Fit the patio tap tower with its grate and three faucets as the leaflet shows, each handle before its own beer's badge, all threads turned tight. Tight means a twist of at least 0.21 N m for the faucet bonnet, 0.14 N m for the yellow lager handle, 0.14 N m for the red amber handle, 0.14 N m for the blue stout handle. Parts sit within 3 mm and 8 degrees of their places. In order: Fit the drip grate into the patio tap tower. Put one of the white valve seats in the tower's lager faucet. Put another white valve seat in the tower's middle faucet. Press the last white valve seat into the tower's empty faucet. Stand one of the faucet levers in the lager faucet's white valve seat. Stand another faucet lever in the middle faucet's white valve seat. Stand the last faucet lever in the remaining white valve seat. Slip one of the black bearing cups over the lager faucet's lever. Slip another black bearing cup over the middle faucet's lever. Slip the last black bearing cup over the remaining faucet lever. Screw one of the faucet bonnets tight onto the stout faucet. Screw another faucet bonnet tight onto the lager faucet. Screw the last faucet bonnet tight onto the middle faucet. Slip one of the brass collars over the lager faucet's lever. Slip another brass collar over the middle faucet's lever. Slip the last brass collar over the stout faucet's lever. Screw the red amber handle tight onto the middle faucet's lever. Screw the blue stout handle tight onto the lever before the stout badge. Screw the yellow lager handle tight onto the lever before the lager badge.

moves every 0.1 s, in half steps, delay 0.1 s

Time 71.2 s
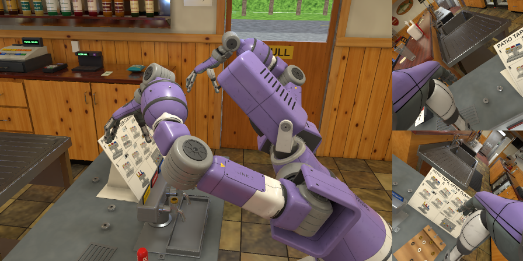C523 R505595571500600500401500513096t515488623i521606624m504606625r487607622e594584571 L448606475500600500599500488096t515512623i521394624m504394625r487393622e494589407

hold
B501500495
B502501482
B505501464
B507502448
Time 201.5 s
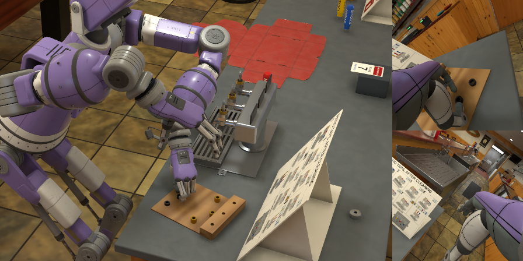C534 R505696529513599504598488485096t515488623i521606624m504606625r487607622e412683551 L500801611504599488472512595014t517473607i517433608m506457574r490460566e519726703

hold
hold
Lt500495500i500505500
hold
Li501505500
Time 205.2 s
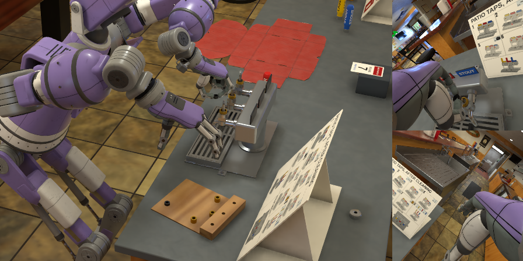C534 R505696529513599504598488485096t515488623i521606624m504606625r487607622e412683551 L523745661510599504405511470004t517467606i519441608m507456565r490458558e512684722

L549488594502412501500e485478522
L545492591502414501500e486482520
L536508575502430501500e491490512
L523530547502456501500e501504504
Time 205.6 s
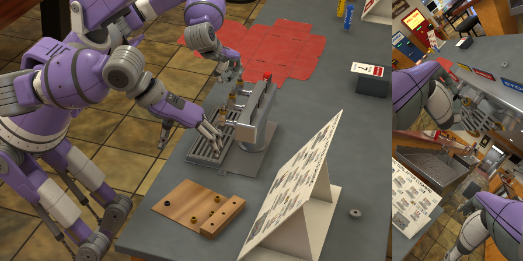C534 R505696529513599504598488485096t515488623i521606624m504606625r487607622e412683551 L532742680505599509439510421004t517467606i518441608m507456565r490458558e509680728

L511534521502480501500
L504522508502492501500
hold
hold
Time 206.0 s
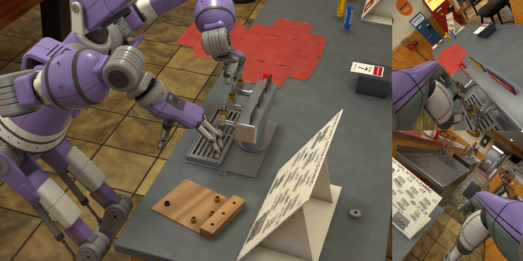C534 R505696529513599504598488485096t515488623i521606624m504606625r487607622e412683551 L535747686502599511457510411004t517467606i518441608m507456565r490458558e509681728

hold
L501512498501500504500
L501522496499500508500
L501528496
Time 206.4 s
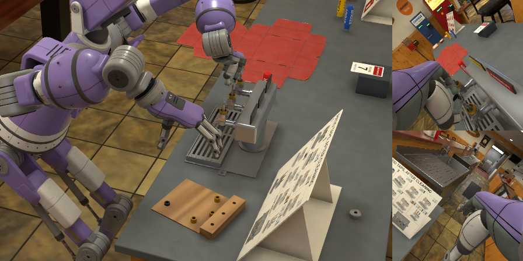C534 R505696529513599504598488485096t515488623i521606624m504606625r487607622e412683551 L535748686500599511457510410004t517467606i518441608m507456565r490458558e510681728

L501526498
L497534501
L499540502
L499536502
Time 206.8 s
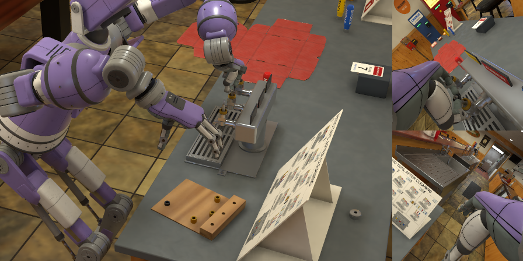C534 R505696529513599504598488485096t515488623i521606624m504606625r487607622e412683551 L535755686498599511457509410004t517467606i518441608m507456565r490458558e512685727

L500526500
L500512500
L500506500
hold
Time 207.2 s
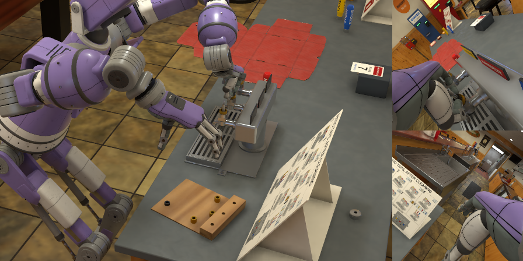C534 R505696529513599504598488485096t515488623i521606624m504606625r487607622e412683551 L535759686498599511457509410004t517467606i518441608m507456565r490458558e513687726

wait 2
L500500500500502500500t500499500i500501500
Lt500501500i500499500
L500498500t500502500
L500486500t500502500i500498500
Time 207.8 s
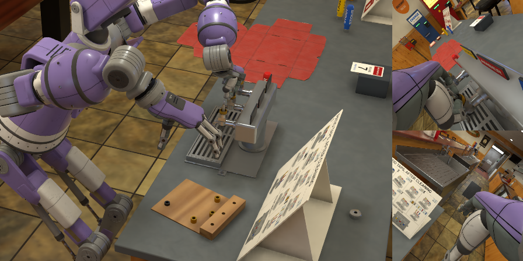C534 R505696529513599504598488485096t515488623i521606624m504606625r487607622e412683551 L535759686499599511456509411005t517468607i518440608m507456565r490458558e513688727

L500472500t500503500i500497500e491480501
L500458500t500505501i499494500m500500502r500501502
L500450500t500503500m500501505r500501505
L500452500m500500506r500501505
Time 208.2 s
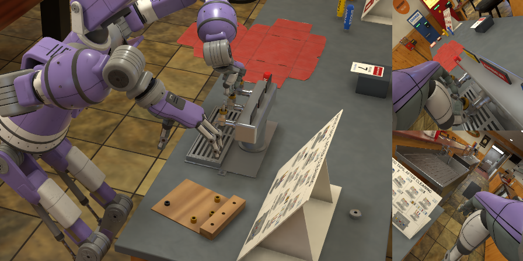C534 R505696529513599504598488485096t515488623i521606624m504606625r487607622e412683551 L535754686499599511456509411011t517471607i518437608m507456565r490458558e512684727

L500460500m500500506r500501505
L500478500m500500505
L500492500r500501502
Lr500500501
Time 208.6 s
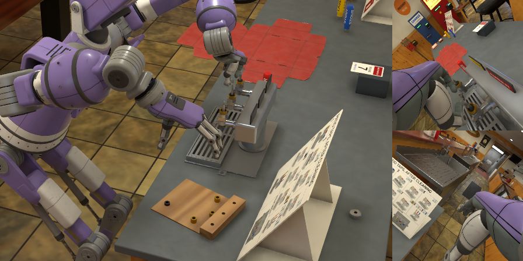C534 R505696529513599504598488485096t515488623i521606624m504606625r487607622e412683551 L535746686499599510456509411013t517473607i517434608m507456573r490459565e510681728

Lr500500501
L499498497
L495482490500506500500
L487466476500518500500
L469474444500544500500
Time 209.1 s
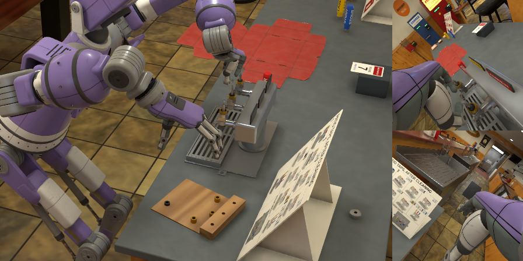C534 R505696529513599504598488485096t515488623i521606624m504606625r487607622e412683551 L534744685499599511453509412013t517473607i517434608m507456574r490460566e509680728

L454494415501566498500e494478459
L445510399499578497500e495482449
L443518394499580497500
L444526397497580497500
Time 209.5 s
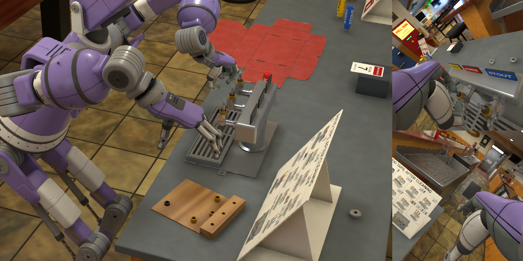C534 R505696529513599504598488485096t515488623i521606624m504606625r487607622e412683551 L525743668505599510419510442013t517473607i517434608m507456574r490460566e508676721

L444534397496580499500
L445544395496582499500e508516448
L444552397496582499500e512528449
L445560399496580501500e523556453
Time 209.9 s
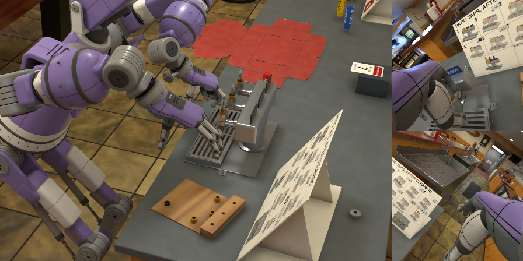C534 R505696529513599504598488485096t515488623i521606624m504606625r487607622e412683551 L516749649510599505401511487013t517473607i517434608m507456574r490460566e509678710

L448564402496576501500e528566459
L451570406496574501500e520562456
L451576406496572501500e516558457
L455580409496570501500e511560457
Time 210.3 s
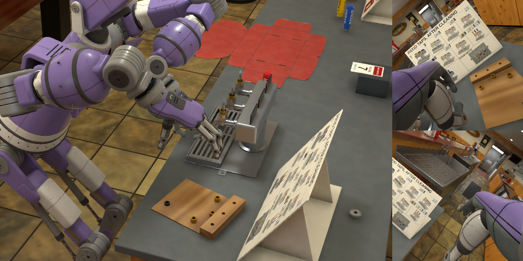C534 R505696529513599504598488485096t515488623i521606624m504606625r487607622e412683551 L504764626511599497412512546013t517473607i517434608m507456574r490460566e513688700

L457582414496568501500e511562464
L459586419497564503500e506562462
L465584427497558503500
Re503502499 L475576446497542501500e506574479
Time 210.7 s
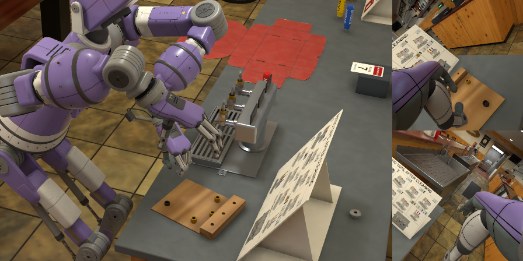C534 R505696529513599504598488485096t515488623i521606624m504606625r487607622e412683551 L494780609507599491441511580013t517473607i517434608m507456574r490460566e515700690

L486558467496526501500e510572497
L496534488497510501500e506548502
hold
hold
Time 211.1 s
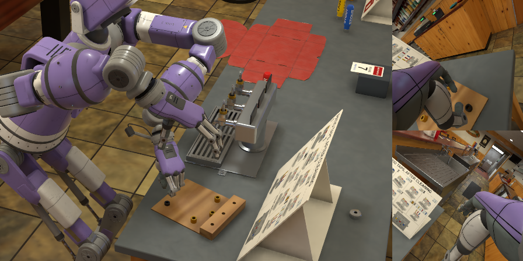C534 R505696529513599504598488485096t515488623i521606624m504606625r487607622e412683551 L491790603506599489455512589013t517473607i517434608m507456574r490460566e516713687

hold
hold
hold
L501518498500502500500
L501536498e503540503
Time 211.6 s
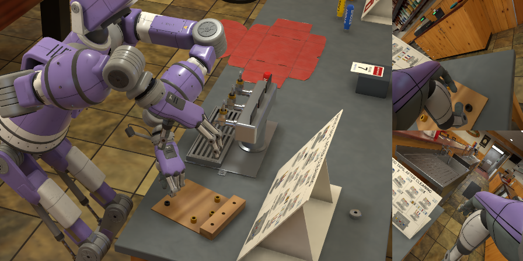C534 R505696529513599504598488485096t515488623i521606624m504606625r487607622e412683551 L491790603505599489455512589013t517473607i517434608m507456574r490460566e516713688

L500548500e502564507
L502546501e501558509
L500538500e498548506
L498528499e499534504
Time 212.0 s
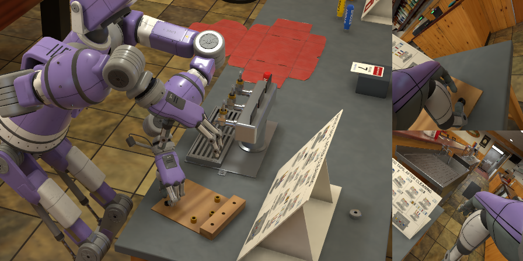C534 R505696529513599504598488485096t515488623i521606624m504606625r487607622e412683551 L492799603505599489456512589013t517473607i517434608m507456574r490460566e516723688

L500514500e499520504
hold
Lt500501500
hold
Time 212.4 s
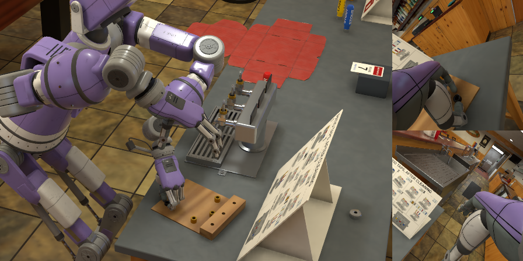C534 R505696529513599504598488485096t515488623i521606624m504606625r487607622e412683551 L492802603505599489456512589013t517472606i517434608m507456574r490460566e516727689

Lt500498501i500503500
Lt500496501i501506500
hold
Lt500497500i501506499
Lt500498500i500506499
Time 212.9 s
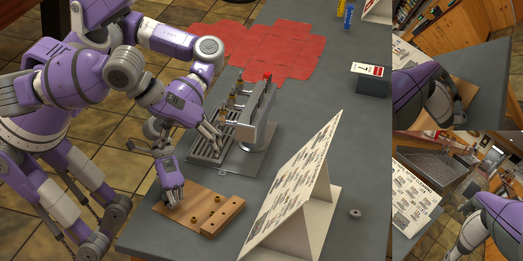C534 R505696529513599504598488485096t515488623i521606624m504606625r487607622e412683551 L492802603505599489456512589007t517470606i518438608m507456574r490460566e516728689

Lt500498501i500505500
L500502500t500501500i500501499
Lt501498499i501503498m500500497r500500497
hold
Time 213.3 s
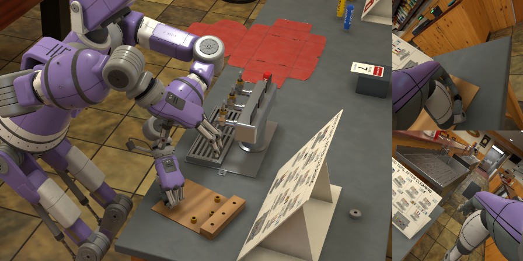C534 R505696529513599504598488485096t515488623i521606624m504606625r487607622e412683551 L492802603505599489456512589005t517469606i518442609m507456574r490460566e516728689

L500498500t501496499i501504498m500500497r500500497
L500494500t500497499m500500497r500500497
L501490498m500500497
L500484500m500500497r500500497
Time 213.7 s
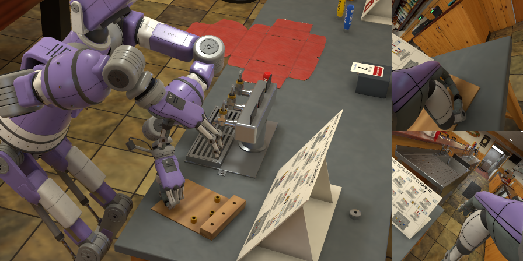C534 R505696529513599504598488485096t515488623i521606624m504606625r487607622e412683551 L492802603505599489456512589004t518467606i519442608m507456570r490460562e516727689

L500476500
L500472500m500500497r500499498
L500480500
hold
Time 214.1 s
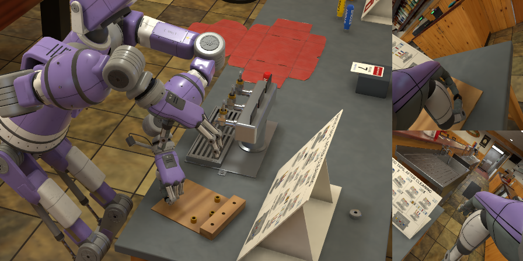C534 R505696529513599504598488485096t515488623i521606624m504606625r487607622e412683551 L492798603505599489456512589003t518467606i519442608m507456567r490460559e516725690

Lm500499499r500499499
hold
L502496501
L509478512
L518458528502500501500e512456532
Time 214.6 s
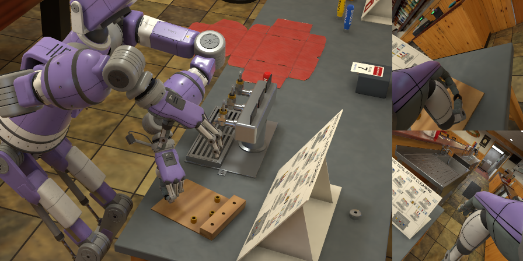C534 R505696529513599504598488485096t515488623i521606624m504606625r487607622e412683551 L492796603505599489456512589004t518467606i519441608m507455565r490458558e516724690

L533438550504500501500e515434557
L543424569504502501500e515420582
Re500502500 L550416580506502502500e509414599
L551418582506502502500e498416606
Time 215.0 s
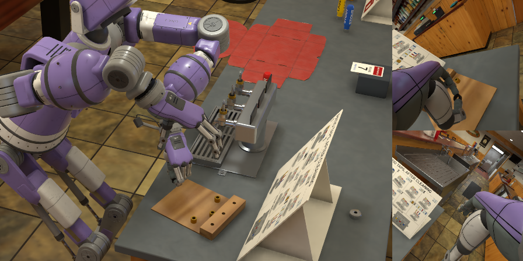C534 R505696529513599504598488485096t515488623i521606624m504606625r487607622e412683551 L498785612505599490456511589004t518467606i519441608m507455565r490458558e519712701

L553420583505502504500e485416610
L554424586505502504500
L555422588506502502500
L554424590506502502500
